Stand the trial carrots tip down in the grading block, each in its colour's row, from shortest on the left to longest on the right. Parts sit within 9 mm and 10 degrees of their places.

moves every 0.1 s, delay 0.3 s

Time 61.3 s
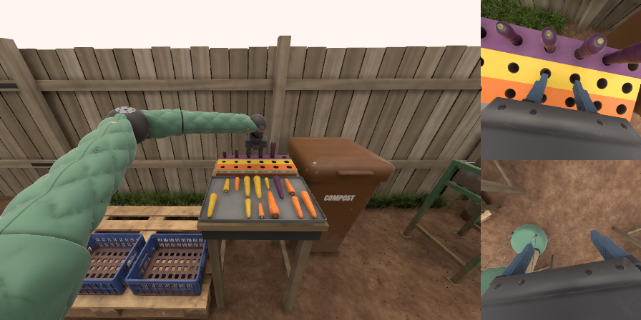C529 R665557281500600500598500479110e659494154 L522604449502595531600499496050e412537369 E512527

L526508462481500500500e531515507
L525509462480499500500
L524508465480499501500
L521506468481500501500
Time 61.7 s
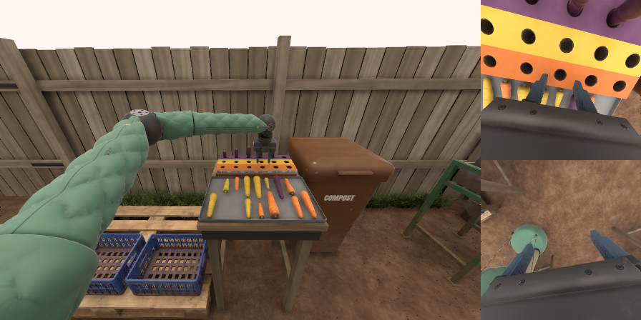C529 R665557281500600500598500479110e659494154 L532608434501600505600499497050e422540371 E512527

L518505472482500500500
L512502479485499500500
L508501486489499500500
L503499493494500500500
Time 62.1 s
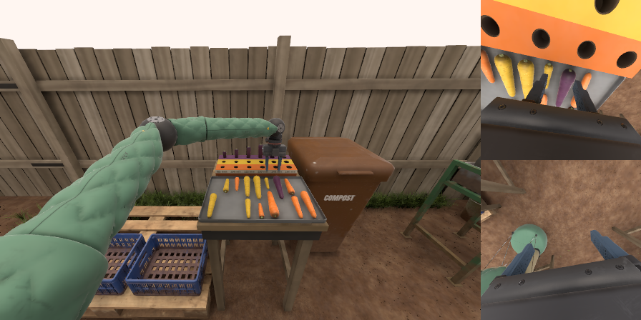C529 R665557281500600500598500479110e659494154 L541611422500598480600500498050e429545372 E512527

hold
hold
hold
L499510500
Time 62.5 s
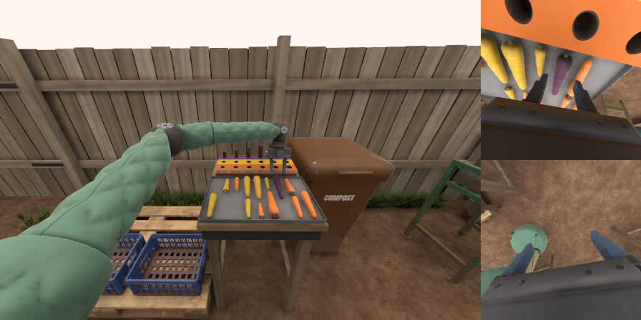C529 R665557281500600500598500479110e659494154 L545612416500594465600500499050e434550373 E512527

L499521500500499501500
L499527499
L499523500
L498517499
L498511499
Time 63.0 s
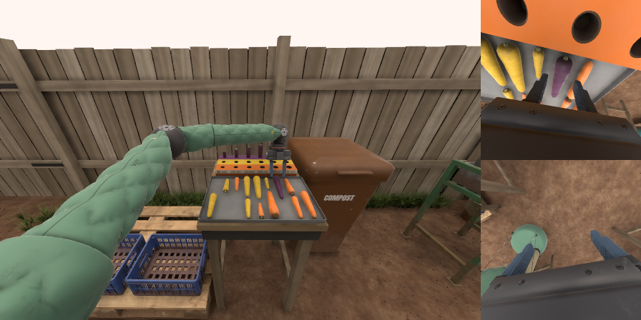C529 R665557281500600500598500479110e659494154 L545616416500593464600500499050e435553374 E512527

hold
L499500499
hold
L499499499500500500495
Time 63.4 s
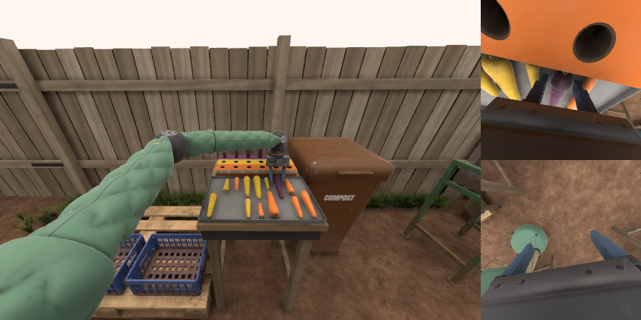C529 R665557281500600500598500479110e659494154 L545624416499593464600501500050e435557373 E512527

hold
L499498500500500499495
Le507499500
L499498499500500500495
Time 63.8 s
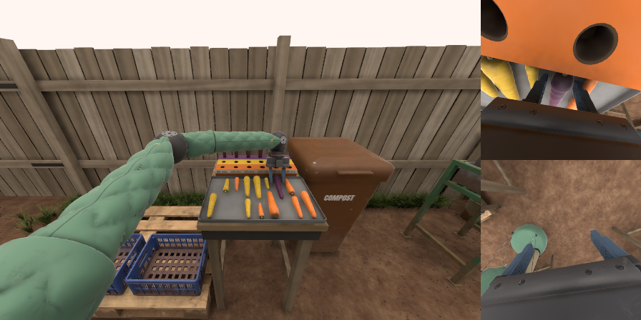C529 R665557281500600500598500479110e659494154 L545625416499593464600501500045e435557374 E512527

hold
L499499499500500500495
hold
L499499500500500500495
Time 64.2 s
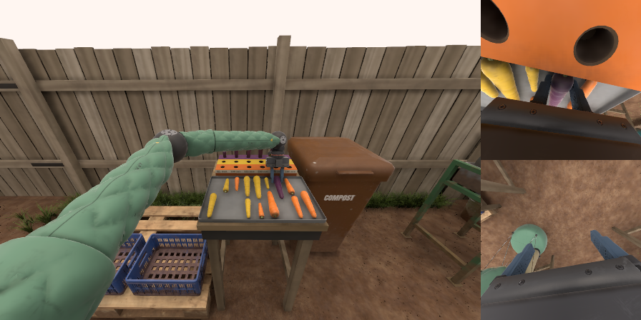C529 R665557281500600500598500479110e659494154 L545625416499593464600500500035e436555374 E512527

hold
L499499499
hold
hold
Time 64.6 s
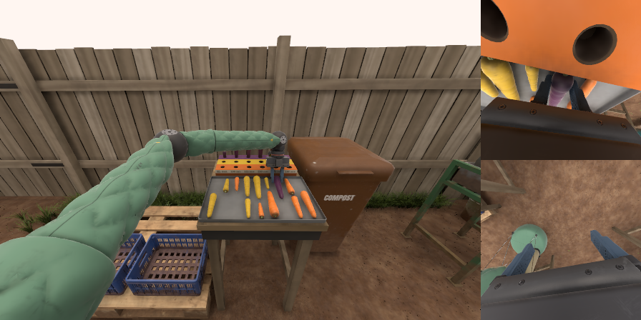C529 R665557281500600500598500479110e659494154 L545625416499593464600500500034e436556374 E512527

L500486502503500500500
L501473506506500500500
L504462514512500499500
L507461522517500499500
L510462529520500500500
L512466532519500500500
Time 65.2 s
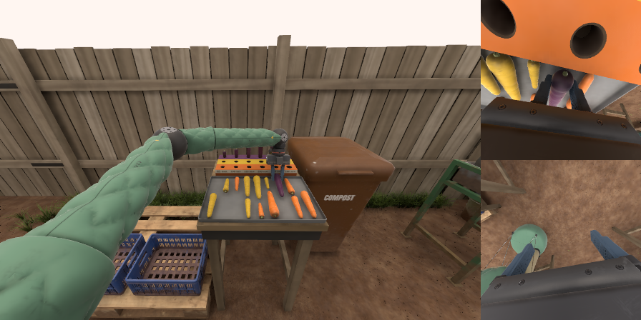C529 R665557281500600500598500479110e659494153 L545618418499595469600501500034e435550373 E512527

L513468535520500500500
L514470537520500500500
L514471538520500500500e525480495
L514473538520500499500
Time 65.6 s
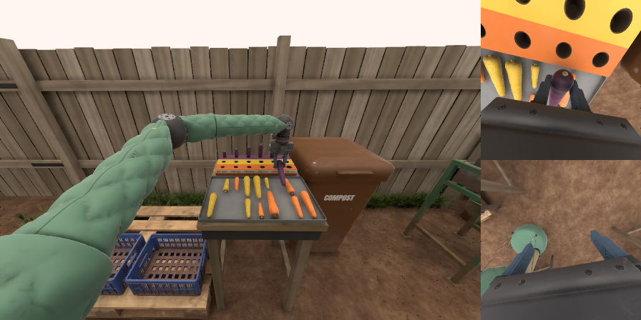C529 R665557281500600500598500479110e659494154 L550604430500600496600500500034e440539372 E512527

L513475537520500499500
L513477536520500500500
L512479534520500500500
L511482531520500500500
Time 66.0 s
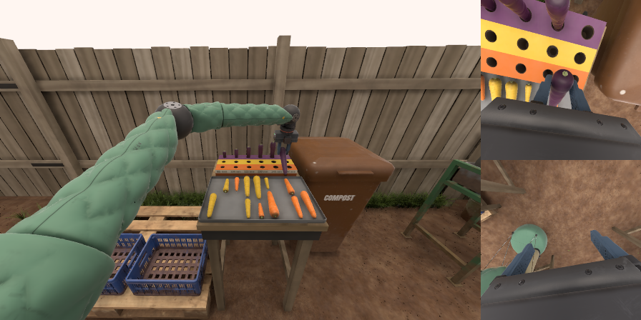C529 R665557281500600500598500479110e658494154 L555595444500598520600500500034e445532370 E512527

L509483528520500499500
L508485525520500499500
L506487521521500500500
L506489517520501500500
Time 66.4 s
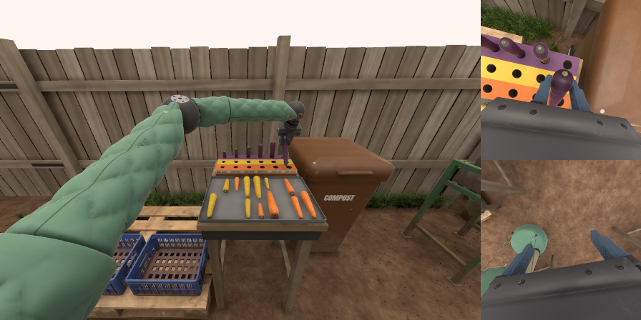C529 R665557281500600500598500479110e658494154 L561587458500589546600500500034e451527369 E512527

L505489514520501500500
L503490512520500499500
L501492508520500499500
L500493506519500500500
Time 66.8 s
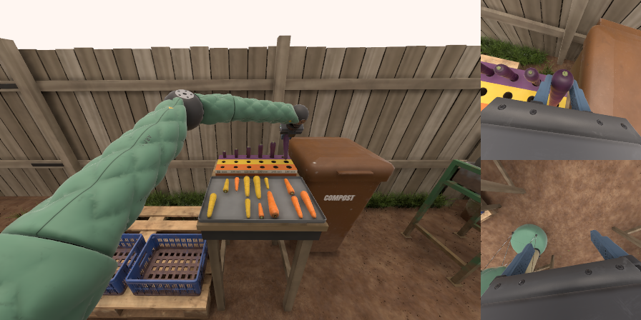C529 R665557281500600500598500479110e658494154 L564582468500572569600500499034e454524367 E512527

L500494503516500500500
L500495501511500500500
L499497499506500500500
hold
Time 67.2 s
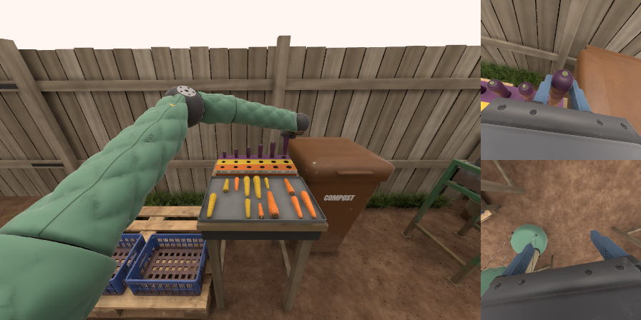C529 R665557281500600500598500479110e658494154 L565579472501551586600500499034e455522366 E512527

L498498499
hold
L498499499
L499507499
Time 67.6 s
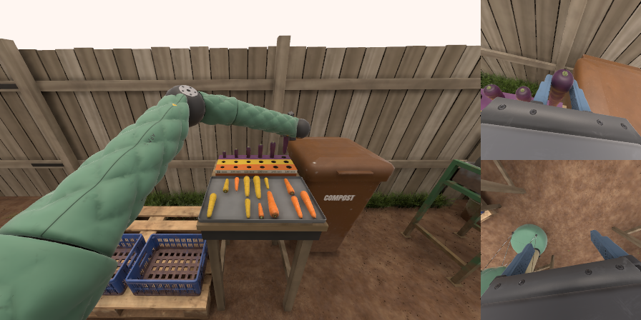C529 R665557281500600500598500479110e658494154 L566578473501541591600500499034e456521366 E512527

L499517499
L499525499
L498528499
L498525499
L499518499
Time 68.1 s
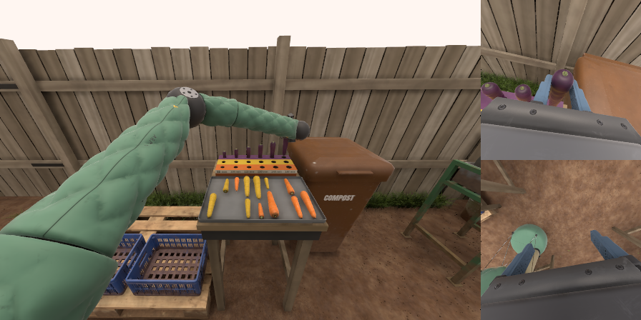C529 R665557281500600500598500479110e658494154 L566582473501542591600500499034e456523367 E512527

L499510498
L499506499501500500515
hold
hold
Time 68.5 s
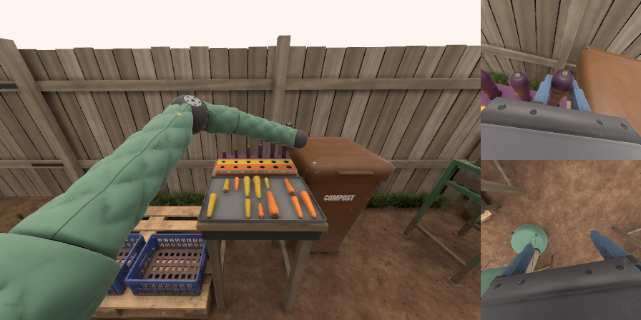C529 R665557281500600500598500479110e658494154 L565592473501542591600500499034e457528368 E512527

L498498499
hold
hold
L499498499
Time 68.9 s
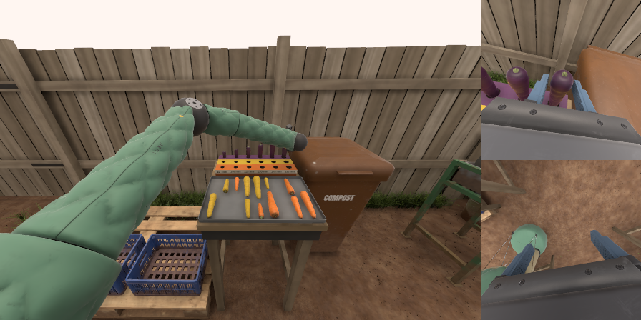C529 R665557281500600500598500479110e658494154 L566594473501541591600500499049e457530368 E512527

hold
hold
L499498498499500499500
L499495495495500500500
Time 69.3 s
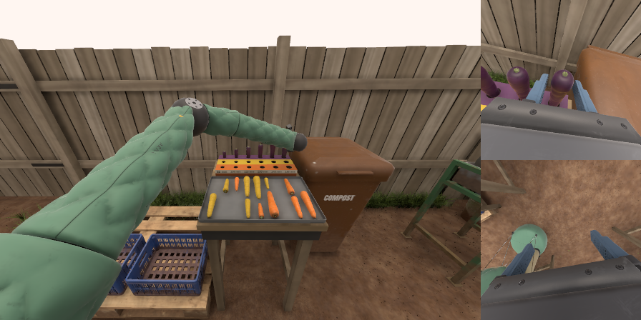C529 R665557281500600500598500479110e658494154 L565594473501541591600500499049e457530368 E512527

L498492491491500500500
L497491487486500500500
L496494486483500500500
L495496485481500500500e502499500
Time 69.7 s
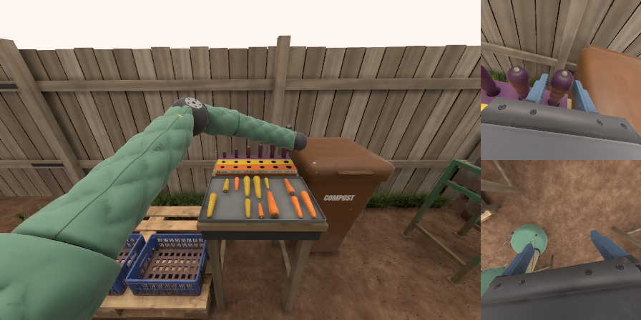C529 R665557281500600500598500479110e658494154 L565594472501543590600500499049e457529368 E512527

L494498485480500500500
L493498483480500500500
L491500481480500500500
L489502479481500500500
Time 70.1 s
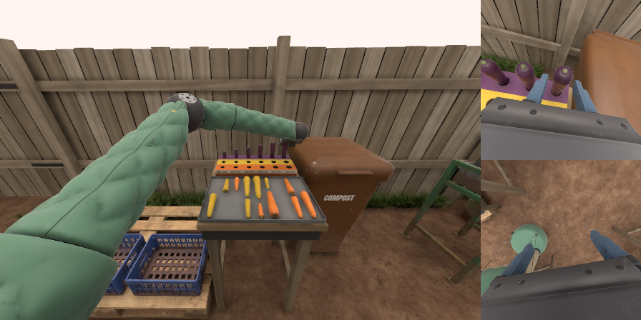C529 R665557281500600500598500479110e658494154 L565592467501562579600500499049e454526368 E512527

L487504479481500500500
L485505478480500500500
L484507476480500500495
L482509475481500500500
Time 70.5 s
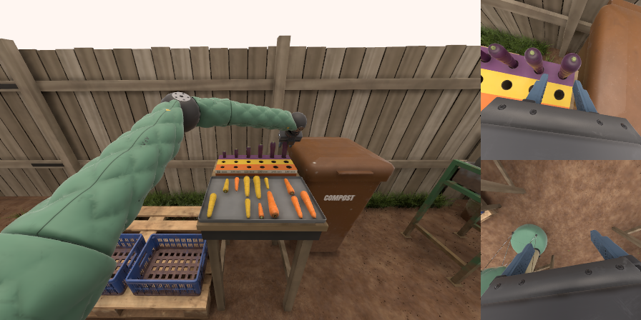C529 R665557281500600500598500479110e658494154 L562592460501581559600500499049e450526368 E512527

L480510474481500500500
L480511473481500500495
L478513473480500501500
L478513473480500501496
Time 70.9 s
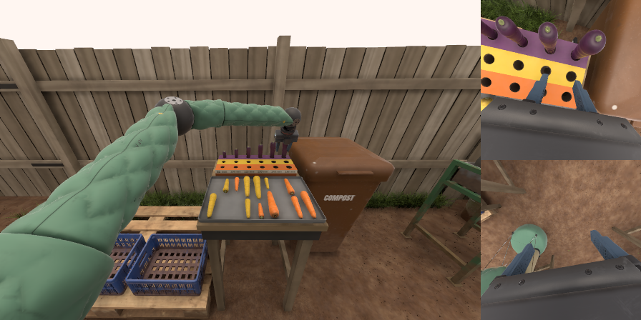C529 R665557281500600500598500479110e659494154 L556596450501594534600500499044e444530370 E512527

L477514473481500500500
L477514473481500500500
L477514473480500500500e493519503
L478513475480500500500
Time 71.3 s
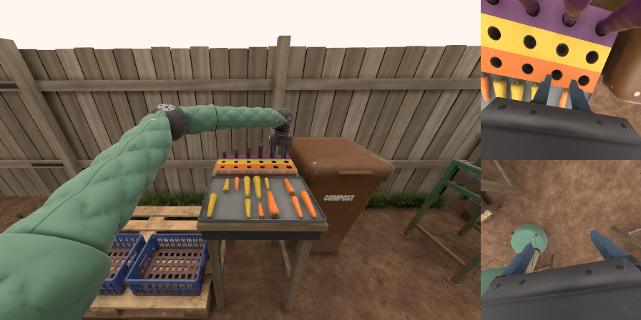C529 R665557281500600500598500479110e659494154 L548601439500600508600500499035e438535371 E512527

L481511477481500500500
L483510479481500501500
L485508482481500501500
L488505486484500500500
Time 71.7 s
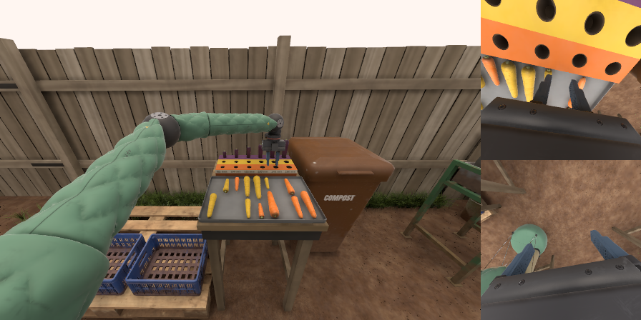C529 R665557281500600500598500479110e659494154 L539607429500598480600499499035e431542372 E512527

L492503490489500500500
L495500495494500500500
hold
L499499499
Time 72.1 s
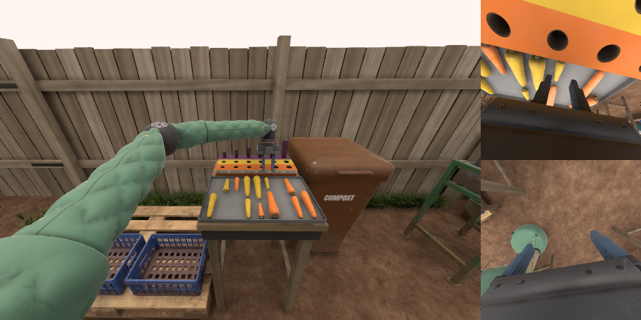C529 R665557281500600500598500479110e659494154 L533611422500590456600500499035e429550373 E512527

hold
hold
hold
L499510499
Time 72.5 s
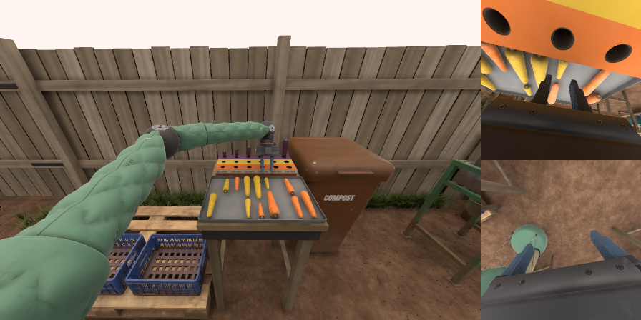C529 R665557281500600500598500479110e659494154 L532612421500587452600500499035e429551373 E512527

L499521499
L499526499
L499522499
L499517498
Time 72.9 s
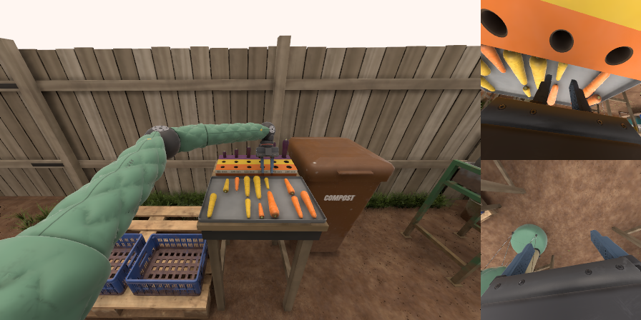C529 R665557281500600500598500479110e659494154 L532615421500588452600500499035e430552373 E512527

L499510499e509507501
L499504499e509504501
L499500499e509503501
hold
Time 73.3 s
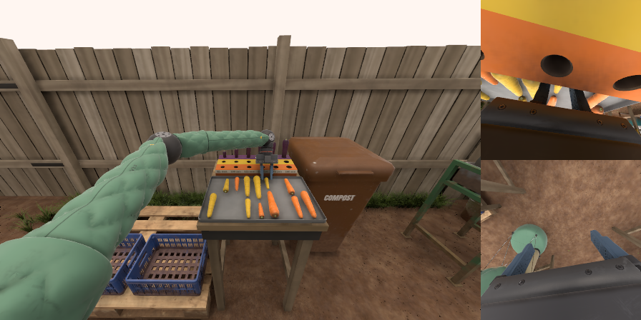C529 R665557281500600500598500479110e659494153 L532624420500587452600500499035e430558373 E512527

L499499500500500500495
hold
hold
L498498499500500500495
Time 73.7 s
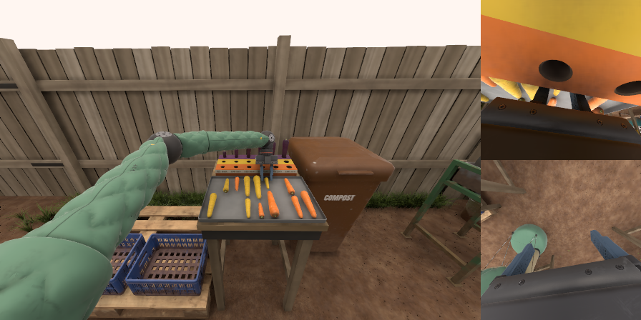C529 R665557281500600500598500479110e659494154 L532624420500588452600500499035e430557373 E512527

hold
L499498499500500500495
hold
L499499499500500500495
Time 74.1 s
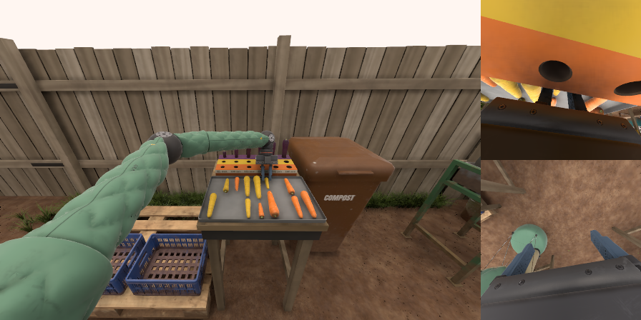C529 R665557281500600500598500479110e659494154 L532624420500587451600500499025e430557373 E512527

hold
L499499499500500500495
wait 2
L497486500503500500500
L495473502507499501500
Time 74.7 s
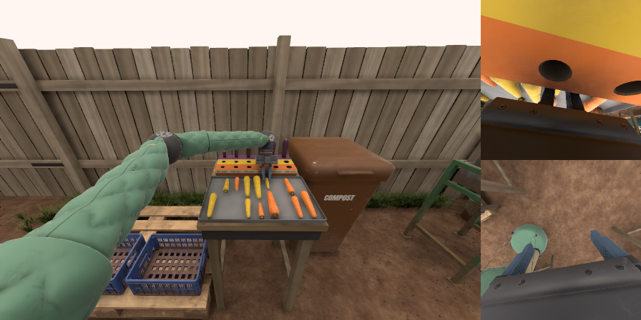C529 R665557281500600500598500479110e659494154 L532624421499587451600500499019e431557373 E512527

L490464506513498501500
L486466509517498502500
L480468512519497502500e481470495
L477472514519497502500e479470493
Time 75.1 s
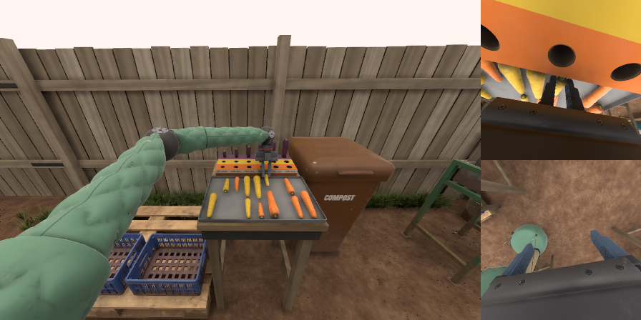C529 R665557281500600500598500479110e659494153 L531618421499590457600501500019e428554373 E512527

L473476516519497502500
L471479517519498502500
L468481518520498502500
L466483518520497502500
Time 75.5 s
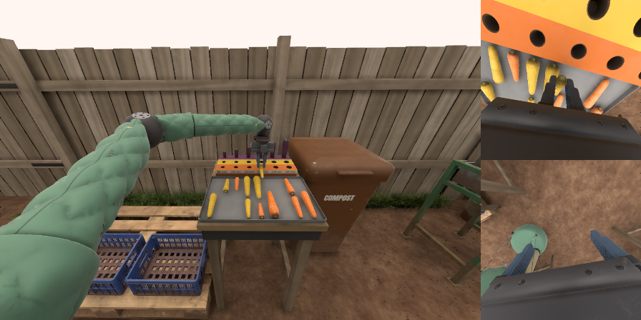C529 R665557281500600500598500479110e659494154 L524606427497598482600503505019e418541371 E512527

L464485519520497503500
L464487519519497503500e477486490
L464489519519497502500
L463490520520497502500
